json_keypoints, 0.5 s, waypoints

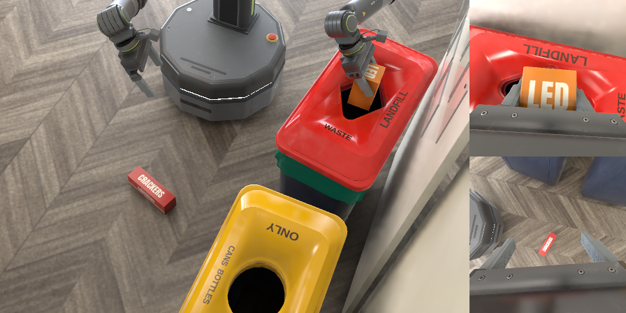R 619 72 693, -8 40 -91, 95 30 5, 110. L 394 635 709, 1 60 -80, 100 -2 0, 64. Camera 1461 661 1867, -50 -20 -84, -40 91 2
{"right": {"points": [628.1, 23.7, 802.1, 556.6, 52.3, 689.4, 680.4, 91.5, 695.8]}, "left": {"points": [392.7, 562.6, 804.9, 435.9, 633.8, 708.7, 351.8, 635.6, 709.1]}}

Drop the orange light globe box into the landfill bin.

{"right": {"points": [627.9, 23.5, 802.3, 556.5, 52.3, 689.6, 680.3, 91.4, 696.2]}, "left": {"points": [392.1, 562.5, 774.9, 448.9, 632.8, 678.5, 337.9, 635.3, 678.7]}}
